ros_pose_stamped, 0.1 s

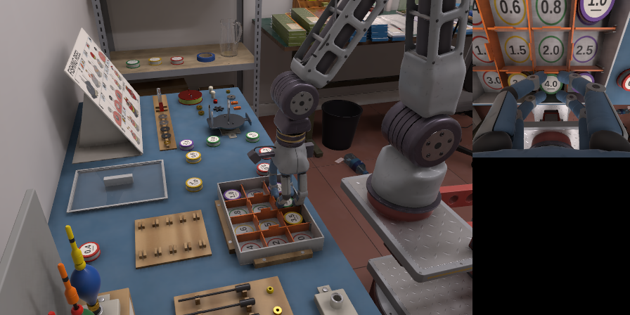R 630 -2 35, 0 0 -100, 2 -100 0, 15, tips 19 -14 147, 18 17 147, -18 16 147, -18 -17 146. Camera 903 634 583, -20 -82 -54, -97 24 0
pose: {position: {x: 0.6302, y: -0.0020, z: 0.0350}, orientation: {x: 1.000, y: 0.008, z: -0.002, w: 0.002}}
gripper: {position: 0.0149}
thumb: {thumb_x: 0.0194, thumb_y: -0.0138, thumb_z: 0.1469}
index: {index_x: 0.0184, index_y: 0.0172, index_z: 0.1465}
middle: {middle_x: -0.0184, middle_y: 0.0158, middle_z: 0.1474}
ring: {ring_x: -0.0184, ring_y: -0.0169, ring_z: 0.1464}

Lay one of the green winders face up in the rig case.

pose: {position: {x: 0.6302, y: -0.0029, z: 0.0326}, orientation: {x: 1.000, y: 0.008, z: -0.001, w: 0.002}}
gripper: {position: 0.0000}
thumb: {thumb_x: 0.0187, thumb_y: -0.0083, thumb_z: 0.1456}
index: {index_x: 0.0184, index_y: 0.0122, index_z: 0.1449}
middle: {middle_x: -0.0184, middle_y: 0.0071, middle_z: 0.1445}
ring: {ring_x: -0.0184, ring_y: -0.0121, ring_z: 0.1449}
